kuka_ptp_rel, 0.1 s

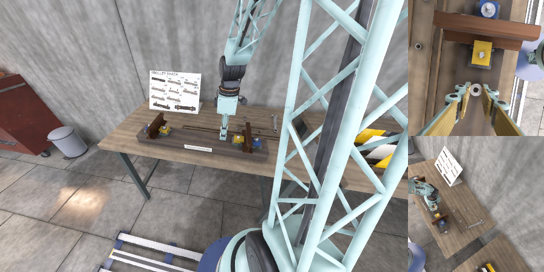R joints 12 16 128 0 36 -71, 556 -109 107, 0 0 -100, -86 51 0, 27. Torso joints 10. Base. Head -20 42. Camera 59 182 597, 70 -25 -66, -34 -94 0

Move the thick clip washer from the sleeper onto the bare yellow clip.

PTP_REL {A1 1.69, A2 -1.04, A3 -0.09, A4 0.00, A5 1.15, A6 -1.69}
GRIP(0.0)
